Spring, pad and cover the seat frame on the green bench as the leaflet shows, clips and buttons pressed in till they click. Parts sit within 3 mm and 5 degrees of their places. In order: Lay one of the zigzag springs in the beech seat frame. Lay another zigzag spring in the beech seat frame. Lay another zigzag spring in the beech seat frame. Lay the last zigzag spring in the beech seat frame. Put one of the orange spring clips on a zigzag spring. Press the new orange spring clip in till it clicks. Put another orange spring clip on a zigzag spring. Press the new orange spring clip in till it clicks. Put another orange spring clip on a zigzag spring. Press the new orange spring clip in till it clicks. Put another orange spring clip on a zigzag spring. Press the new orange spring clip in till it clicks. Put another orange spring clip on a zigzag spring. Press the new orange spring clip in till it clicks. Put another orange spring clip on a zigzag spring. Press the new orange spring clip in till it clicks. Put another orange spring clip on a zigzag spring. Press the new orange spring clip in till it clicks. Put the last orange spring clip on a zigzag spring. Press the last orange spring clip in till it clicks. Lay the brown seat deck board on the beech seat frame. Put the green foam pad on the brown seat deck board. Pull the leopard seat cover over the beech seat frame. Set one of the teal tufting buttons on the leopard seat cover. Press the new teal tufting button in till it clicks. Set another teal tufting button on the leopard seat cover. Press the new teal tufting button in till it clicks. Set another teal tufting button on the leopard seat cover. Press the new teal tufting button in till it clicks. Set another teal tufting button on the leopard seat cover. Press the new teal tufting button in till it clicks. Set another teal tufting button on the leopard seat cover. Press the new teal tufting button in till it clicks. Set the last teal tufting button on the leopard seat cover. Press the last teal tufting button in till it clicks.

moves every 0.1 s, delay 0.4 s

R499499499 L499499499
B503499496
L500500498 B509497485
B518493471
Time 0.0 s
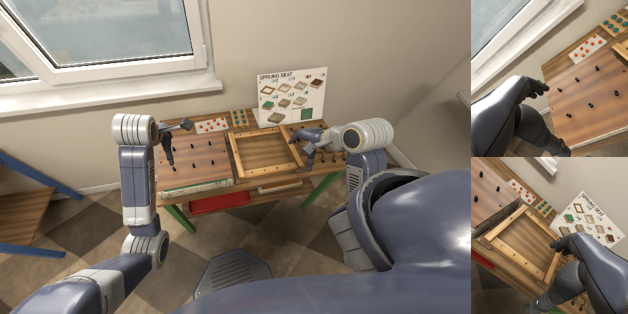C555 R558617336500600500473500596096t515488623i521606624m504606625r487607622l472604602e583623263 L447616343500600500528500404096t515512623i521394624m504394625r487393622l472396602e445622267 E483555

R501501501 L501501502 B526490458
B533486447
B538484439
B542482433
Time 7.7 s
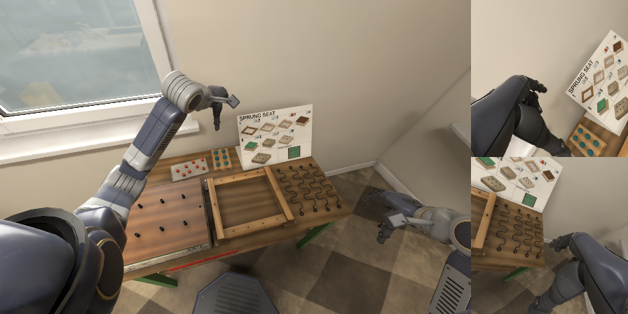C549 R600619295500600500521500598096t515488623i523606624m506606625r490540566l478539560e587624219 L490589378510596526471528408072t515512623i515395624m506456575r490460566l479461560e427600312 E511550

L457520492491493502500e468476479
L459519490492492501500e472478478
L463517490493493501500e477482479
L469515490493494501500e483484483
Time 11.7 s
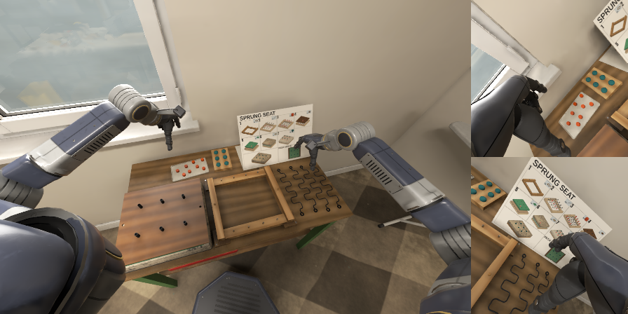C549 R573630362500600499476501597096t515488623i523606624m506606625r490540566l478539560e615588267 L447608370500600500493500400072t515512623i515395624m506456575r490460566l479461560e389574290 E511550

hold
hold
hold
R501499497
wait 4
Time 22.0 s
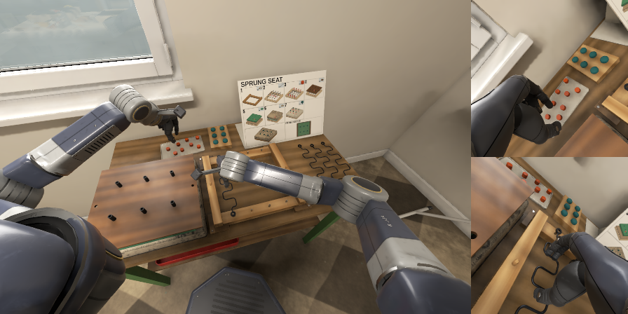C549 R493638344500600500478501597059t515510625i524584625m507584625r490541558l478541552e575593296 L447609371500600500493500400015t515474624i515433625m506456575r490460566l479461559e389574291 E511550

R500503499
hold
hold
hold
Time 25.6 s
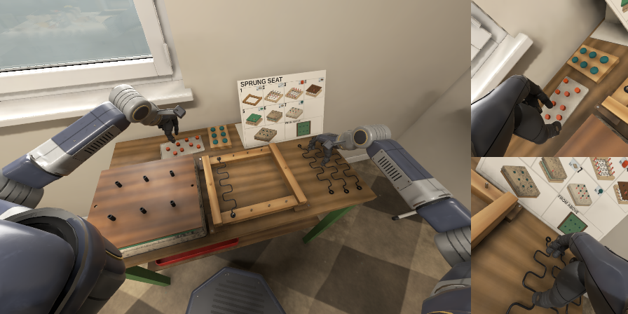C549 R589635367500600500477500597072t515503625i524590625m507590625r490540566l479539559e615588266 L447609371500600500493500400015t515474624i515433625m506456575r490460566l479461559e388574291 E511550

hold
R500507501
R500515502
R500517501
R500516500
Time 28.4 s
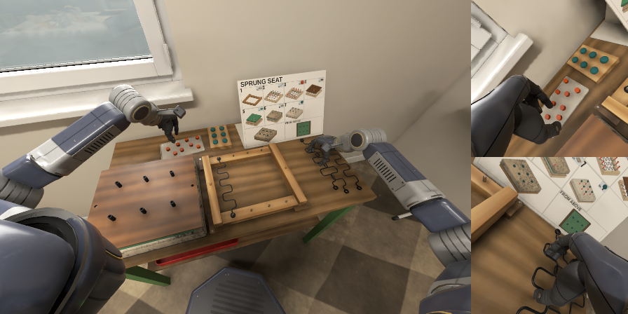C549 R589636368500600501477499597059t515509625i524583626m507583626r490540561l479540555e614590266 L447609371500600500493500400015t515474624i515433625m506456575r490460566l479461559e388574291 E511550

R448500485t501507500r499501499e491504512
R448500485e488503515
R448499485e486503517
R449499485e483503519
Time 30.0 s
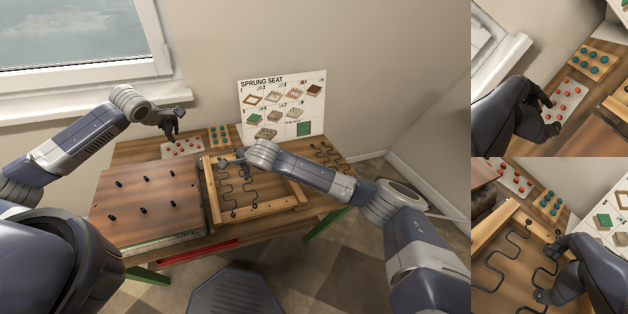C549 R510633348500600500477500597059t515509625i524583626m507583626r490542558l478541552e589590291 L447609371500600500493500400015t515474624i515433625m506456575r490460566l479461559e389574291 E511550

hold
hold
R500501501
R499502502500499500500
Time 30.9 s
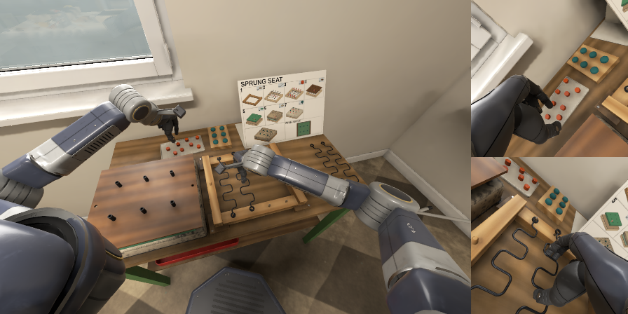C549 R509637348500600500477500597059t515509625i524583626m507583626r490542558l478541552e587593291 L447609371500600500493500400015t515474624i515433625m506456575r490460566l479461559e389574291 E511550

R501505499t499507500i501497500m499496499r500501499
R501504499
R501502499
hold
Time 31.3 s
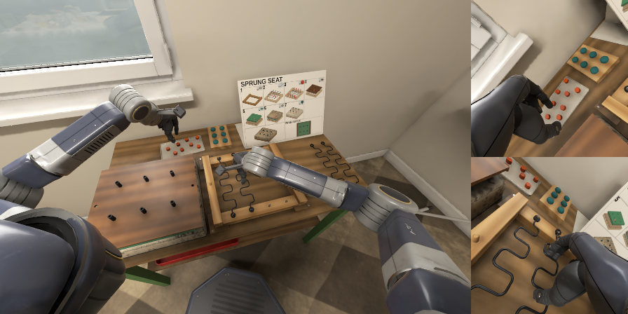C549 R508639348500600500477500597059t516509625i524583626m507583626r490542558l478541552e587594290 L447609371500600500493500400015t515474624i515433625m506456575r490460566l479461559e389574291 E511550

hold
R500500499t500505500m500498500
R500501499t500502500i500499500m500499500
Rt500499500i500501500m500501500
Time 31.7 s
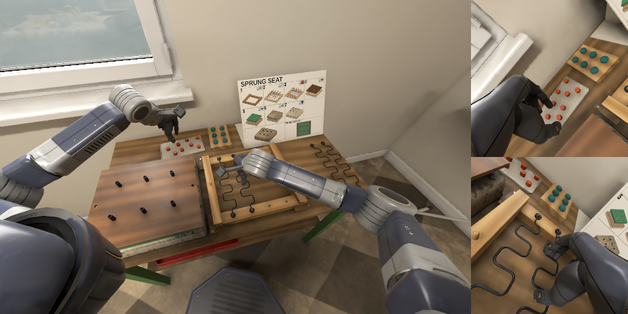C549 R509641348500600500477500597059t515509625i525583626m506583625r490542557l478541552e587595290 L447609371500600500493500400015t515474624i515433625m506456575r490460566l479461559e389574291 E511550

R501498499t500498500i500503500m500502500
R501492499t500496500i500504500m500504500
R501486499t500495500i500505500m500505500e501491505
R501479499i500505500m500505500r500499504l500499503
R505475500t500499500i499503500l500499504
R521480503l500499503
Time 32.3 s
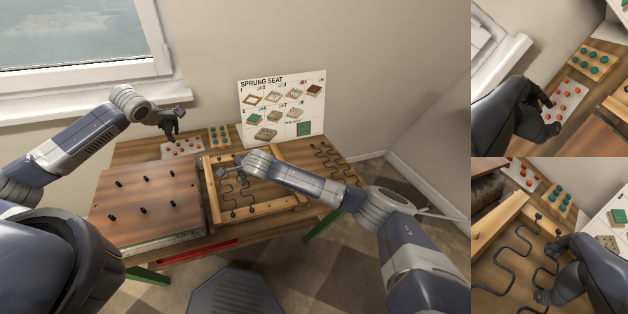C549 R509641348500600500477500597062t515507625i525584626m506584625r490542557l478541552e587595290 L447609371500600500493500400015t515474624i515433625m506456575r490460566l479461559e389574291 E511550

R539489508r500500502e526495487
R548496510r500500502l501500502e531496481
R551499510r500500502e530498478
R552500510r500500502e527499477
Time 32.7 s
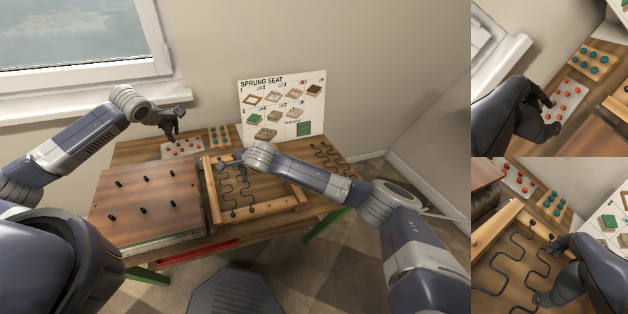C549 R509633348500600500477500597072t515503625i524590626m506590625r490541560l478540555e588591291 L447609371500600500493500400015t515474624i515433625m506456575r490460566l479461559e389574291 E511550

R552500510r500500502l500500502e524498478
R551500511e521497479
R551499511e518497480
R552499510r500499501e516496482
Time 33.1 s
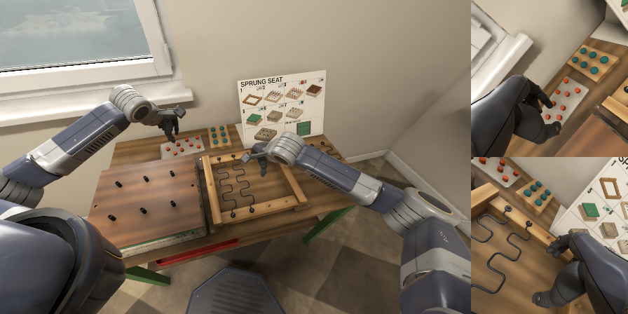C549 R529630352500600500477500597072t515503625i524590626m506590625r490541563l479539557e601590283 L447609371500600500493500400015t515474624i515433625m506456575r490460566l479461559e389574291 E511550

R551500510e513496485
R551500510500501500500r500499501e510497487
R551499511e508496490
R551500510500500500500e507496492
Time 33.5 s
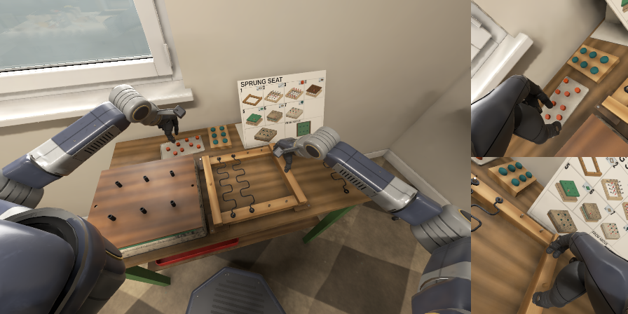C549 R552630357500600500477500597072t515503625i524590626m506590625r490541565l478539559e611589273 L447609371500600500493500400015t515474624i515433625m506456575r490460566l479461559e389574291 E511550

R551500510e505496495
R550500510e503496498
R547501509
R538506507
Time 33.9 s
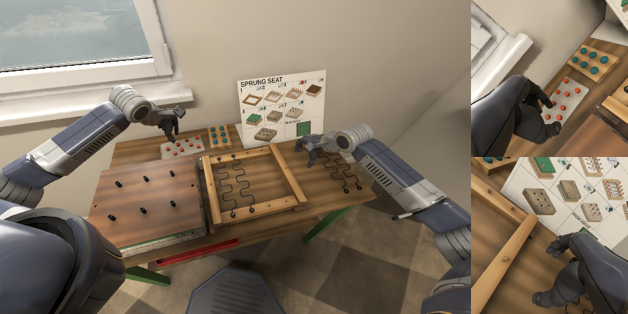C549 R575631362500600500477500597072t515503625i524590626m506590625r490540566l478539559e616587266 L447609371500600500493500400015t515474624i515433625m506456575r490460566l479461559e389574291 E511550

R526512505
R513515502
R504513500
R500508499
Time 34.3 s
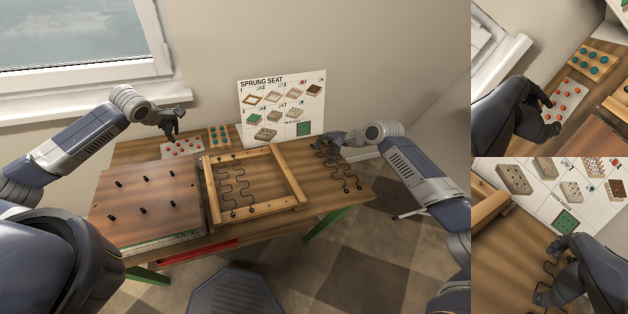C549 R597631366499600500477500597072t515503625i524590626m506590625r490540566l478539559e617585265 L447609371500600500493500400015t515474624i515433625m506456575r490460566l479461559e388574291 E511550

hold
hold
hold
hold
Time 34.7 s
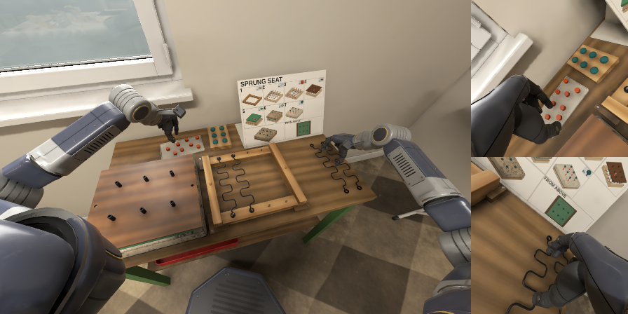C549 R604637368499600500477500597072t515503625i524590626m506590625r490540566l478539559e616588265 L447609371500600500493500400015t515474624i515433625m506456575r490460566l479461559e388574291 E511550

hold
R499499500
hold
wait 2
R500507500
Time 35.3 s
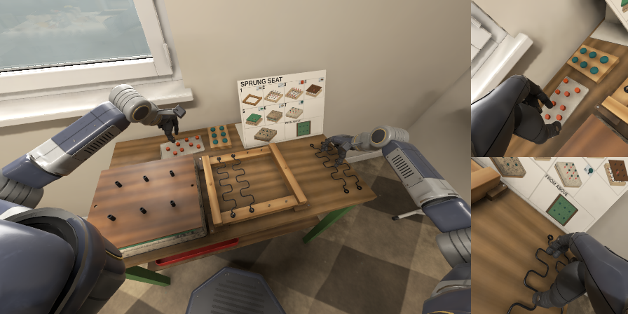C549 R604638368500600500477500597072t515503625i524590626m506590625r490540566l478539559e616588265 L447609371500600500493500400015t515474624i515433625m506456575r490460566l479461559e388574291 E511550

R501515501
R500517501
R500515500e496504503
R500512500e497502503
R500509499
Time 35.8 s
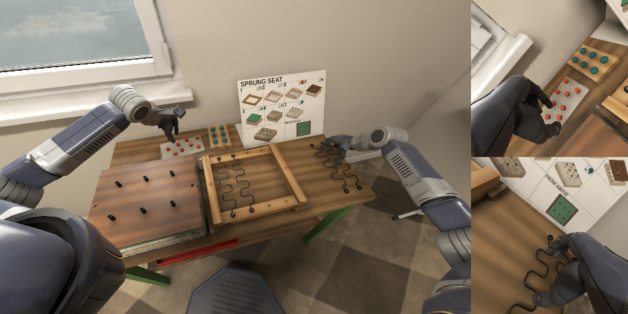C549 R604639368500600500477500597072t515503625i524590626m506590625r490540566l478539559e615588266 L447609371500600500493500400015t515474624i515433625m506456575r490460566l479461559e389574291 E511550

hold
R500501499
hold
hold
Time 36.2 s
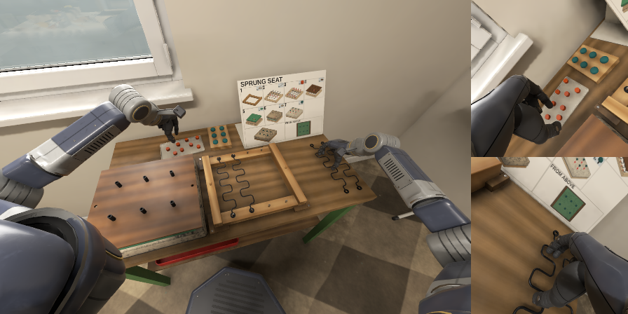C549 R605646369500600500477500597072t515503625i524590626m506590625r490540566l478539559e614591266 L447609371500600500493500400015t515474624i515433625m506456575r490460566l479461559e388574291 E511550

Rt500503500i500497500m500496500
Ri500496500m500495500
Rt500503500i500496500m500495500
Rt500503500i500496500m500495500
Rt500503500i500496500
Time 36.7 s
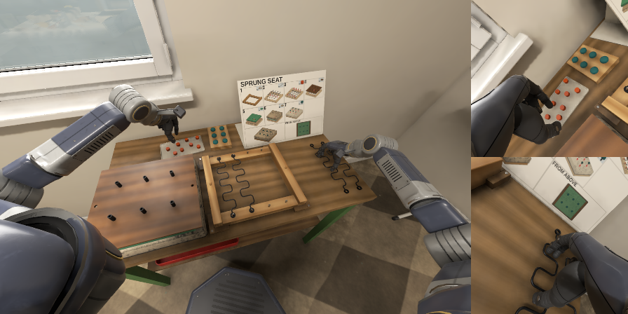C549 R605647369500600500477500597072t515503625i524590626m506590625r490540566l478539559e613591266 L447609371500600500493500400015t515474624i515433625m506456575r490460566l479461559e388574291 E511550

Rt500503500i500496500
Rt500501500i500500499
Rt500506500i500498500m500497499r500501498l501500498
R500498499r500500497
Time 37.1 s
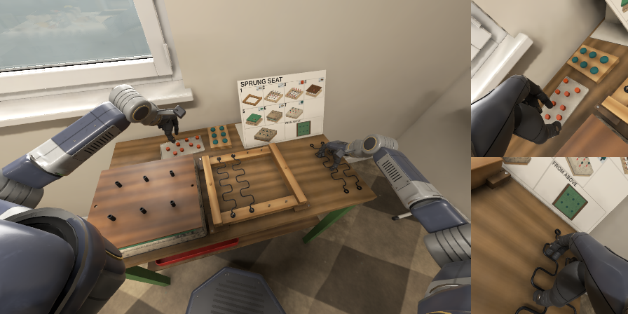C549 R605647369500600500477500597064t515506625i524586626m506585625r490540566l478539559e613591266 L447609371500600500493500400015t515474624i515433625m506456575r490460566l479461559e388574291 E511550

R500493499t501507499i500497500m500496499r500500497l501500497
R500485499t500507500i500497500m500495500r500500497
R500473499i500496500r500500497l500500498
R497464498r500500497l500500498
R487465496e507485501
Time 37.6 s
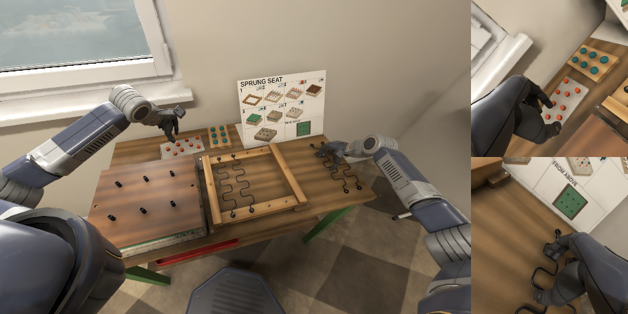C549 R605647369500600500477500597060t515508625i524583625m506583625r490541564l479540558e613591266 L447609371500600500493500400015t515474624i515433625m506456575r490460566l479461559e388574291 E511550

R475473493t500508500r500501498l500501498e506488500
R462486490e502495500
R452496488e498502502
R448499487r500501499l500501499e496503505 L500500499
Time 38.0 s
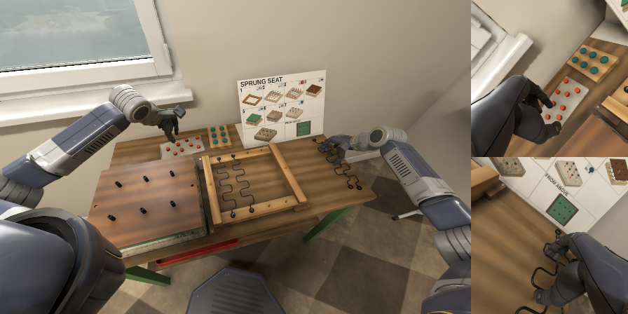C549 R604637368500600500477500597059t515508625i524582625m506582626r490540561l479540555e615588266 L447609371500600500493500400015t515474624i515433625m506456575r490460566l479461559e388574291 E511550

R448499487e495503507
R449499487e492503511
R449499488e490503513
R448499487e488503516
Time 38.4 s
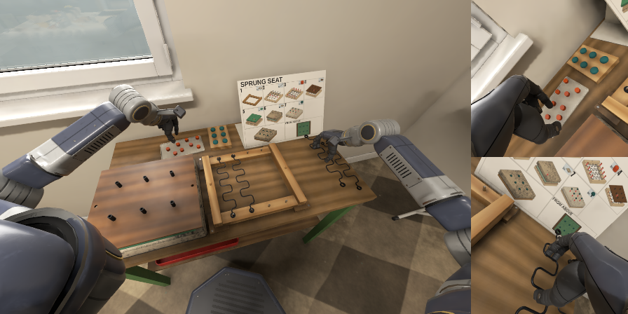C549 R588629365500600500477500597059t515508625i524582626m506582626r490541559l478541553e617585265 L447609371500600500493500400015t515474624i515433625m506456575r490460566l479461559e388574291 E511550

R448500487e486503518
R449500487e483503520
R449499487e481501522
R451500488
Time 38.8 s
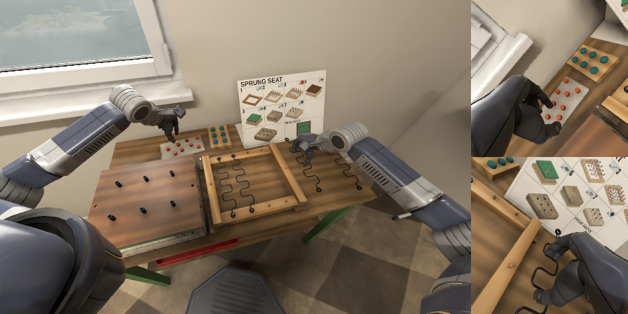C549 R565629360500600500477500597059t515508625i524582626m506582626r490542558l478541552e614586269 L447609371500600500493500400015t515474624i515433625m506456575r490460566l479461559e389574291 E511550

R456502489
R465506491
R476511493
R489514496
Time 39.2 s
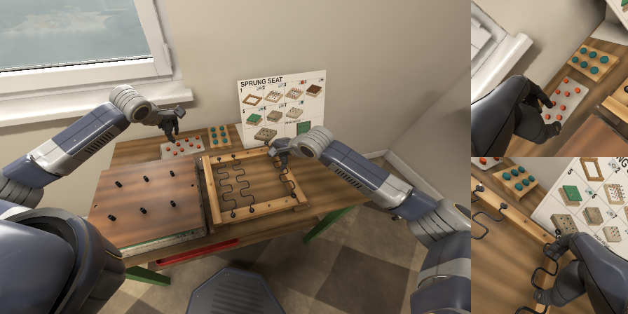C549 R542629355500600500477500597059t515508625i524582626m506582626r490542558l478541552e607587278 L447609371500600500493500400015t515474624i515433625m506456575r490460566l479461559e389574291 E511550

R497513498e498504499
R500507499
hold
hold
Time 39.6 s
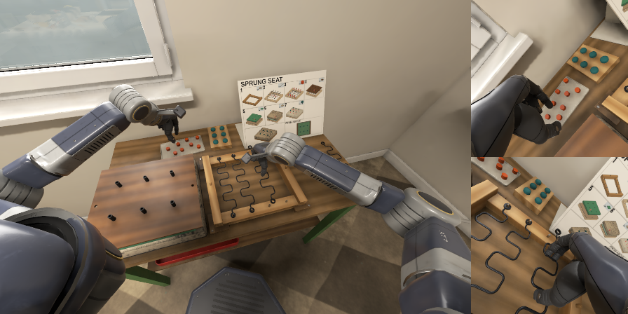C549 R526632352500600500477500597059t515508625i524582626m506582626r490542558l478541552e599590285 L447609371500600500493500400015t515474624i515433625m506456575r490460566l479461559e389574291 E511550

hold
hold
R502499499
hold
hold
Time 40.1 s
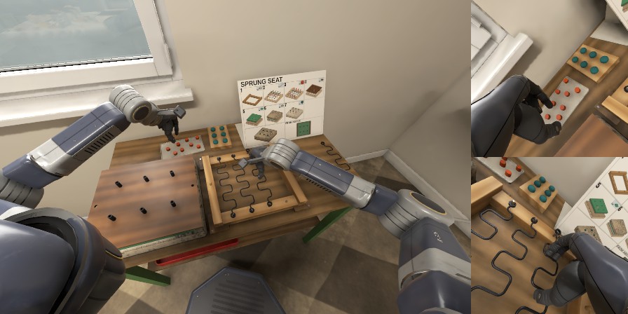C549 R525636352500600500477500597059t515508625i524582626m506582626r490542558l478541552e598591285 L447609371500600500493500400015t515474624i515433625m506456575r490460566l479461559e389574291 E511550

hold
R500502499
R500504499
R500504499
R500504499
R500504499
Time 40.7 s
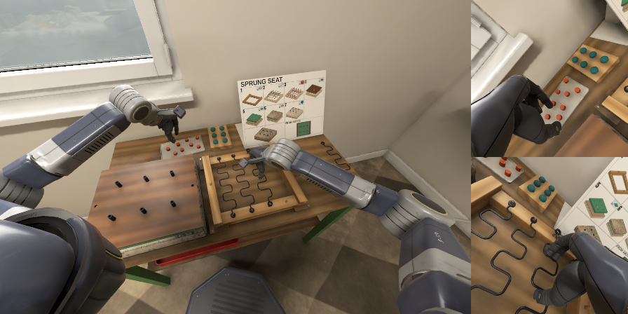C549 R525636352500600500477500597059t515508625i524582626m506582626r490542558l478541552e598591284 L447609371500600500493500400015t515474624i515433625m506456575r490460566l479461559e389574291 E511550

R501504499
R501504499
R501505499
R501504499
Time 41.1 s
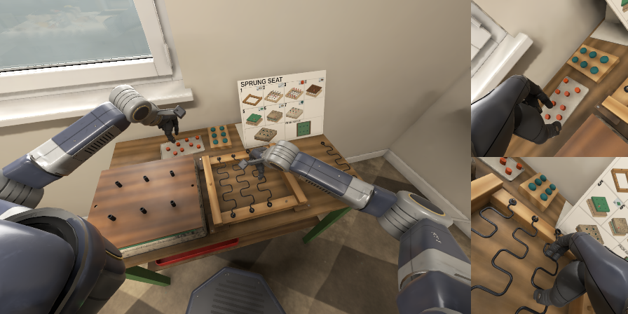C549 R525638352500600500477500597059t515508625i524582626m506582626r490542558l478541552e598592284 L447609371500600500493500400015t515474624i515433625m506456575r490460566l479461559e389574291 E511550

R501502499
R500501499
hold
hold
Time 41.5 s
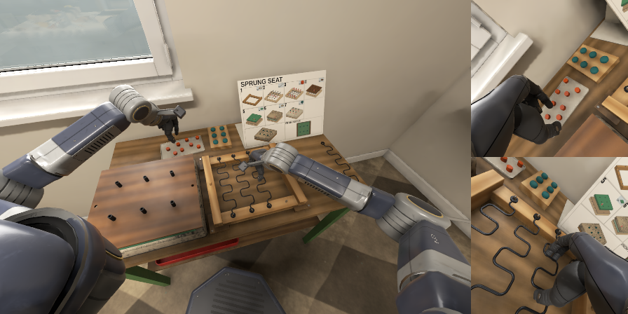C549 R525641352500600500477500597059t515508625i524582626m506582626r490542558l478541552e598594283 L447609371500600500493500400015t515474624i515433625m506456575r490460566l479461559e389574291 E511550

hold
hold
R501500499t501505500i499498500m500497499r500501499
R501501499t500502500i500499500m500499500r500500499
R501500499t500499500i500501500m500501500r500499500
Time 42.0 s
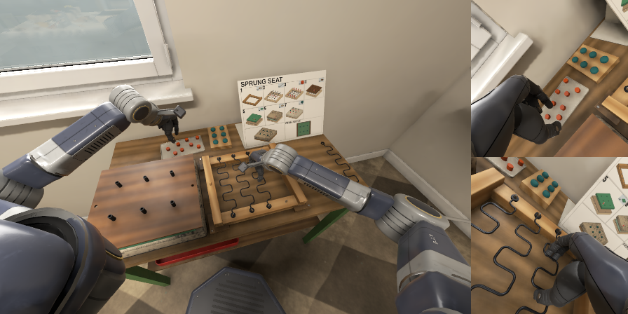C549 R525641352500600500477500597059t515508625i524582626m506582626r490542558l478541552e597594283 L447609371500600500493500400015t515474624i515433625m506456575r490460566l479461559e389574291 E511550

R501498499t500498500i500502500m500502500r500500501
R501493499t500496500i500504500m500504500
R500486499t500495500i500505500m500505500
R500478499t500495500i500506500m500506500r500500502l500499502e502489506
R504474499t500499500l501497503e505486505
R520481503l501498504e513489496
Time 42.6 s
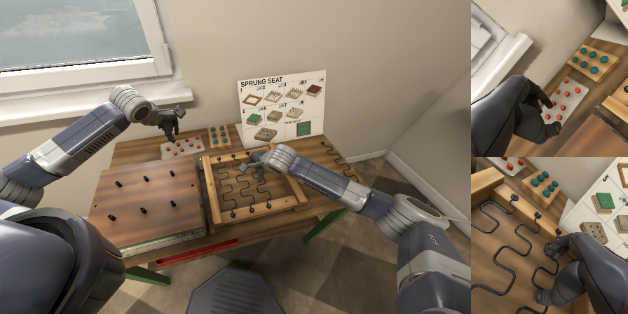C549 R525642352500600500477500597061t515507625i524583626m506583626r490541558l478541552e597594283 L447609371500600500493500400015t515474624i515433625m506456575r490460566l479461559e389574291 E511550

R537489507r500500502e521493486
R547495509l500500502e523497480
R551498510r500500502l500500502e522498478
R551500510r499500502e520497479
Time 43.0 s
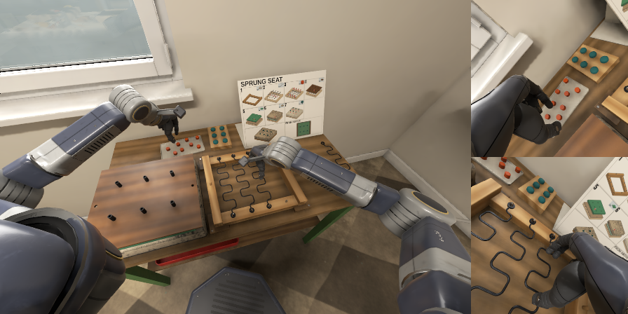C549 R525633352500600500477500597073t515502625i524590626m506590626r490542560l478540554e599590285 L447609371500600500493500400015t515474624i515433625m506456575r490460566l479461559e389574291 E511550

R551500510l500500502e517496481
R551499510r500500502e514496483
R551499510e512497485
R551500510e509497488
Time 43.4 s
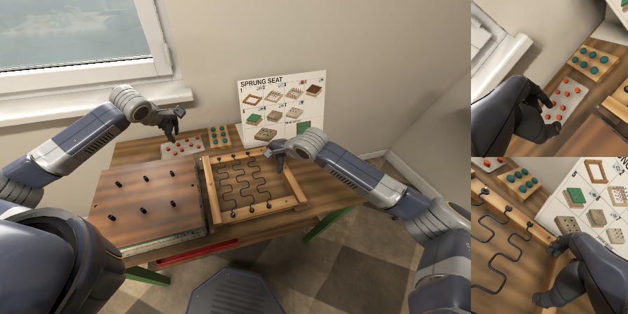C549 R544630356500600500477500597072t515503625i524590626m506590625r490542562l479539557e608588277 L447609371500600500493500400015t515474624i515433625m506456575r490460566l479461559e389574291 E511550

R551500511r500499501e507497491
R550499511e505496494
R550500510r500499501e503497497
R551499510e502496500
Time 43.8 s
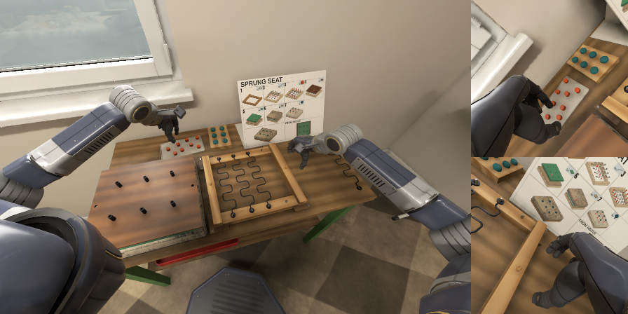C549 R564630360500600500477500597072t515503625i524590626m506590625r490542564l478539559e615586268 L447609371500600500493500400015t515474624i515433625m506456575r490460566l479461559e389574291 E511550

R551500510e500496503
R549500510e498495507
R546502509
R536507507
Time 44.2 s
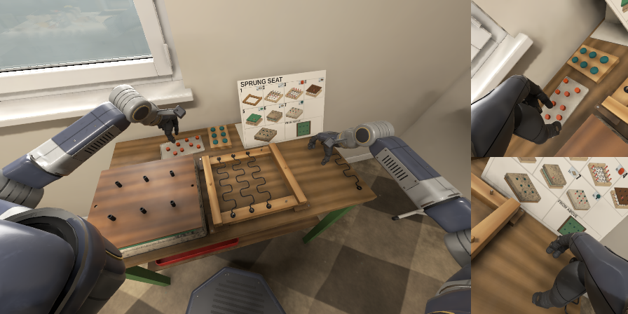C549 R590630365500600500477500597072t515503625i524590626m506590625r490541565l478539559e617585265 L447609371500600500493500400015t515474624i515433625m506456575r490460566l479461559e389574291 E511550

R525512504
R513514502
R504513500
R500508499
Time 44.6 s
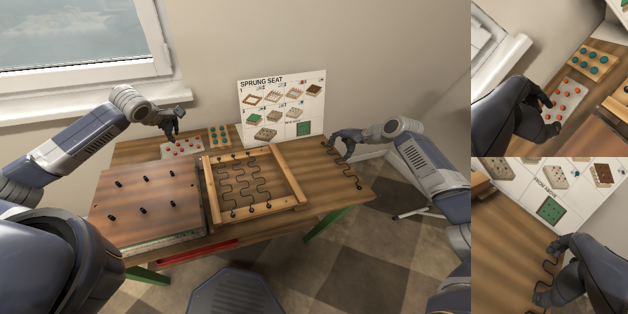C549 R612631370499600500477500597072t515503625i524590626m506590625r490541566l478539559e617583267 L447609371500600500493500400015t515474624i515433625m506456575r490460566l479461559e388574291 E511550

hold
hold
hold
hold
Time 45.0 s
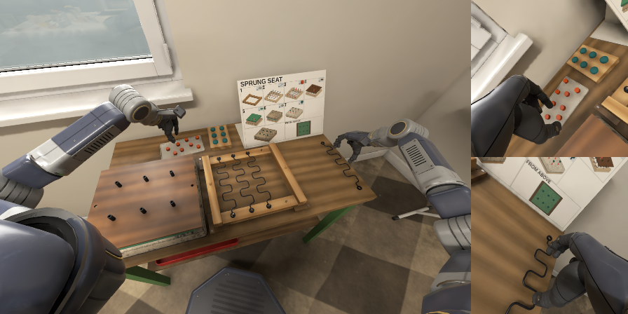C549 R619637371499600500477500597072t515503625i524590626m506590625r490541566l478539559e615584270 L447609371500600500493500400015t515474624i515433625m506456575r490460566l479461559e388574291 E511550

hold
hold
R499499499
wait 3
R499507500
R499515501
